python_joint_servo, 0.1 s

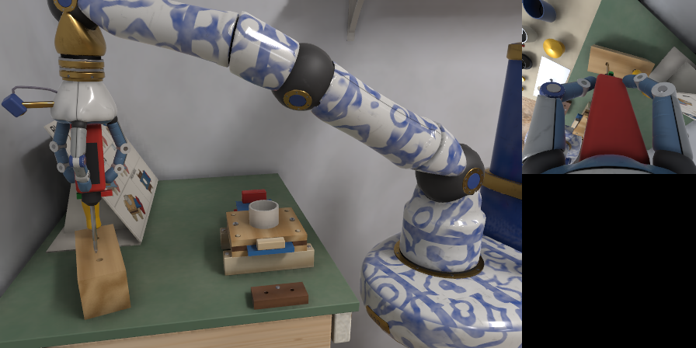R joints 1 54 -52 31 43 99 78, 653 -151 1054, 8 -2 -100, -23 -97 0, 41, tips 0 -28 145, 27 16 146, -24 12 145. Torso joints 462. Base. Camera 639 493 1248, -37 -87 -31, -92 40 -1
arm.servo_j([0.017, 0.950, -0.915, 0.543, 0.745, 1.735, 1.357])
arm.gripper.move(0.041)
arm.move_thumb(0.000, -0.028, 0.145)
arm.move_index(0.027, 0.016, 0.146)
arm.move_middle(-0.024, 0.012, 0.145)
torso.move(0.462)
base.move(0.000, 0.000, 0.000)

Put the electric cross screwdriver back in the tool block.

arm.servo_j([0.038, 0.977, -0.907, 0.492, 0.749, 1.760, 1.374])
arm.gripper.move(0.026)
arm.move_thumb(0.000, -0.005, 0.135)
arm.move_index(-0.005, -0.003, 0.127)
arm.move_middle(0.006, -0.001, 0.126)
